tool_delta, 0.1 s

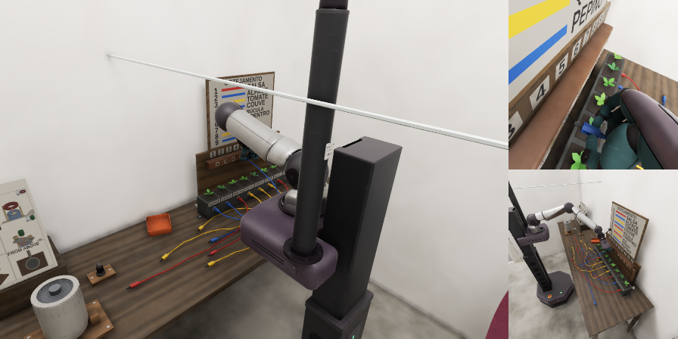R -21 632 1434, -26 95 18, 72 7 69, 3, tips 18 34 106, 18 58 108, 7 45 62, -10 43 55, -22 42 50. Base. Camera 834, 1 43 90, 100 -3 0

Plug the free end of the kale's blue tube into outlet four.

R512500502500494500497t501509496i502491495m500500500r500501500l500500500 B500500500
